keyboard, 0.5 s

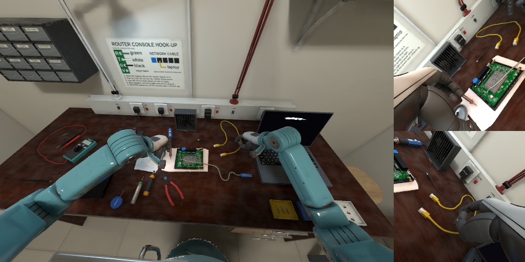R 226 508 356, 1 100 0, -26 1 97, 0, tips 33 78 94, 29 110 121, 5 40 64. L -135 460 294, 0 100 0, -23 0 -97, 50, tips 15 -14 125, 21 -79 125, 4 -79 125. Base. Head 3 47. Camera 1343, 0 73 69, 100 0 0

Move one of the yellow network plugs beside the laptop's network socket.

B 3 39 0.0
